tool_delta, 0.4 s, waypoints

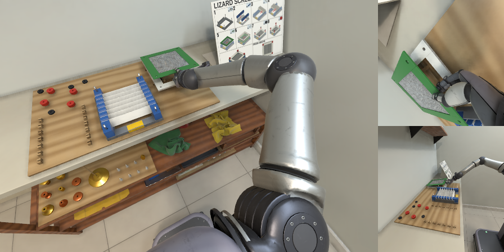R -56 458 607, -45 -3 89, -1 100 2, 0, tips 13 33 104, 19 45 104, 6 45 104, -8 35 47. Base. Head -27 56. Camera 1415, 0 83 56, 100 0 0

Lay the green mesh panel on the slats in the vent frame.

R495451498529500500500t502520491i499495498m499492496r499501500 B500500500
